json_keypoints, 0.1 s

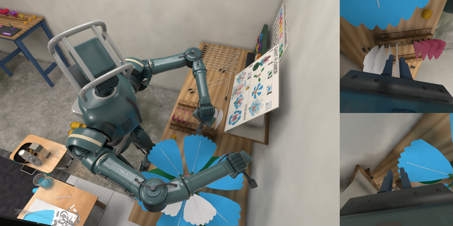R 645 -57 1044, 27 38 -89, -47 -75 -46, 20. L 438 172 990, -6 35 -93, -93 33 18, 17. Base. Camera 453 -434 1877, -19 56 -81, 96 28 -3
{"right": {"points": [611.9, -101.7, 1150.6, 654.4, -41.5, 1053.8, 635.3, -71.8, 1035.0]}, "left": {"points": [444.4, 130.3, 1102.4, 420.2, 178.6, 993.6, 454.8, 166.2, 986.9]}, "base": [0.0, 0.0, 0.000]}

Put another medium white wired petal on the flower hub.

{"right": {"points": [612.0, -101.6, 1150.5, 654.5, -41.4, 1053.6, 635.4, -71.8, 1034.8]}, "left": {"points": [442.3, 135.8, 1086.9, 418.0, 184.1, 978.2, 452.6, 171.7, 971.4]}, "base": [-0.1, 0.0, 0.000]}
